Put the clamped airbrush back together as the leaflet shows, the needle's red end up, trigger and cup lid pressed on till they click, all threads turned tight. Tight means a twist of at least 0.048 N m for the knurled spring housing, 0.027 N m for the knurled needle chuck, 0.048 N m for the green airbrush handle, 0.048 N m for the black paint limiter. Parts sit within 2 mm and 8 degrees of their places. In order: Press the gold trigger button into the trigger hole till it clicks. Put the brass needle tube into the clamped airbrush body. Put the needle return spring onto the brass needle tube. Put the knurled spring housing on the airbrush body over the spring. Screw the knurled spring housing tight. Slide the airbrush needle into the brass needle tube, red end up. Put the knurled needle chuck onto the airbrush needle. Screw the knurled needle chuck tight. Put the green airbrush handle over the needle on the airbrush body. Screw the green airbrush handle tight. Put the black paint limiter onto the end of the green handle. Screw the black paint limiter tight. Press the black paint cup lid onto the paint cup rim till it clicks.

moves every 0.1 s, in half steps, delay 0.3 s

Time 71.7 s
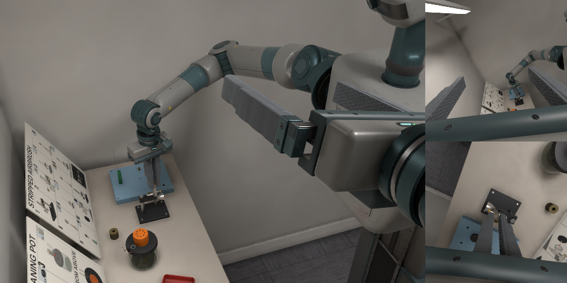C536 R452741519501600500409501459011e512659578 L516559352463516591591524533128e594612269

R502500501500640500500
R502500501502640501500
R503500499502638501500
R503498499502638501500
R503498499499638502500
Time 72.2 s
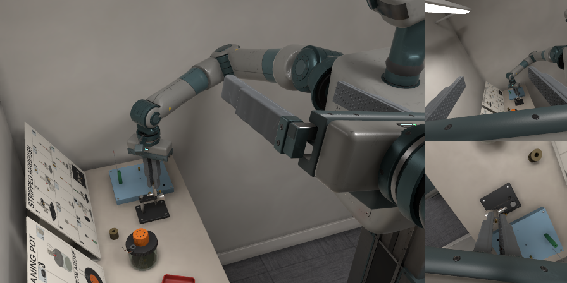C536 R452741519501600500415500552011e513662577 L516559351463516591591524533128e594612269

R503498499499638502500e512534490
R502498501499638502500
R502498501500640500500
R502498501500640500500
R502498501500640500500
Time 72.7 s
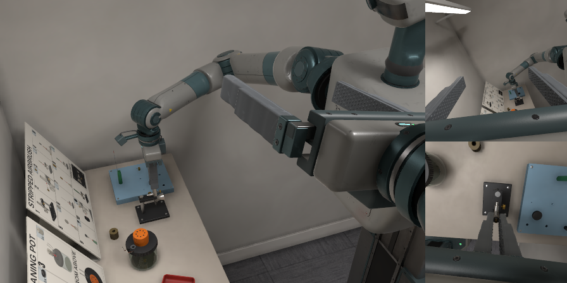C536 R452741519500600500494500600011e515667576 L516559352463516591591524533128e594612269

R502498501500638500500
R502498501500638500500
R502498501500638500500
R502498501502640501500e512554472
R502498501500636500500
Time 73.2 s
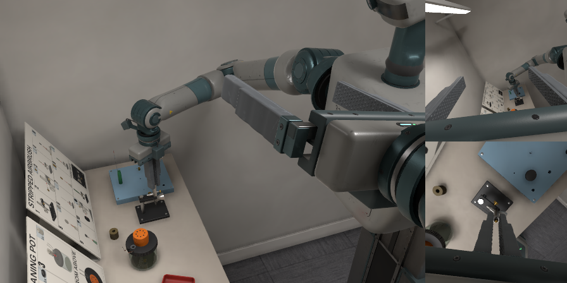C536 R452741519500600500579500561011e518674573 L516559351463516591591524533128e594612269

R502498501500618500500
R502498501500590500510
R502498501500538500508
R502498501500484500500
R503500499500432500500
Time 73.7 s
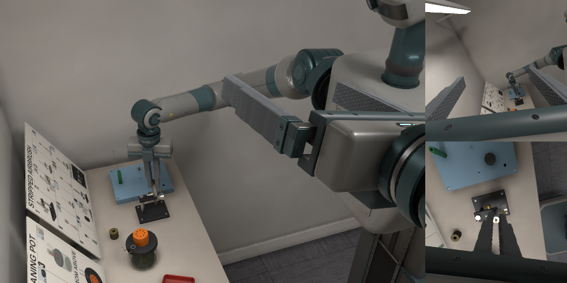C536 R452741519500600500598500479013e520684569 L516559351463516591591524533128e594612269

R503500499500396500500
R502498501500374500500
R502498501500364500500
R502498501500362500500
R502498501498362499500
